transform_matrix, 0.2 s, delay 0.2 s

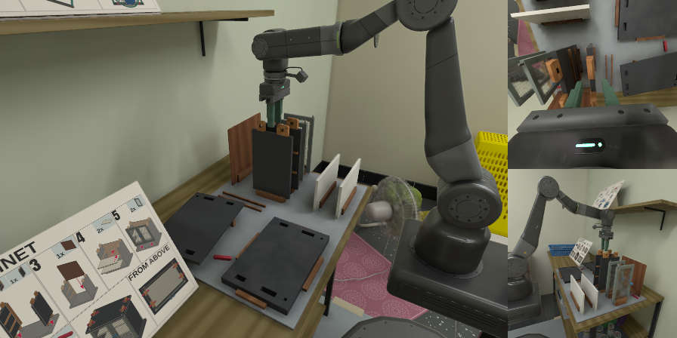R 588 -46 298, 0 0 -100, 1 100 0, 36. Base. Camera 179 752 614, 46 -75 -48, -86 -51 -2
matrix: -1.000 0.009 0.001 0.588 0.009 1.000 -0.003 -0.046 -0.001 -0.003 -1.000 0.298; gripper: 0.036
base: 0.000 0.000 0.000

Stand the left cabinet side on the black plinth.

matrix: -1.000 0.009 0.001 0.588 0.009 1.000 -0.003 -0.047 -0.001 -0.003 -1.000 0.239
